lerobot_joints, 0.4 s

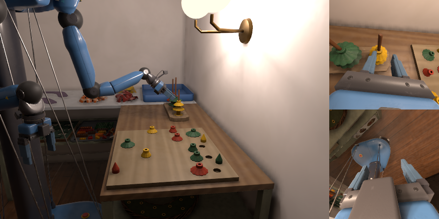R joints 5 -38 143 0 -105 0, 201 -227 891, 0 0 -100, -8 -100 0, 94. L joints 41 5 104 25 -66 148, 536 499 946, 75 14 -64, 18 -98 0, 42. Torso joints 713. Base. Camera 794 -830 1276, -22 93 -29, 97 23 1
{"right_j1.pos": 5.0, "right_j2.pos": -37.9, "right_j3.pos": 142.9, "right_j4.pos": -0.2, "right_j5.pos": -105.2, "right_j6.pos": -0.3, "right_grip.pos": 100, "left_j1.pos": 41.2, "left_j2.pos": 5.4, "left_j3.pos": 104.0, "left_j4.pos": 25.5, "left_j5.pos": -65.8, "left_j6.pos": 148.2, "left_grip.pos": 45, "t1.pos": 712.7, "forward.pos": 0.0, "left.pos": 0.0, "turn_left.pos": 0.0}

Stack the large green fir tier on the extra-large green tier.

{"right_j1.pos": 5.0, "right_j2.pos": -38.0, "right_j3.pos": 143.0, "right_j4.pos": -0.2, "right_j5.pos": -105.1, "right_j6.pos": -0.2, "right_grip.pos": 100, "left_j1.pos": 31.0, "left_j2.pos": 4.3, "left_j3.pos": 103.7, "left_j4.pos": 24.3, "left_j5.pos": -63.8, "left_j6.pos": 149.3, "left_grip.pos": 45, "t1.pos": 712.7, "forward.pos": 0.1, "left.pos": -0.2, "turn_left.pos": 0.0}
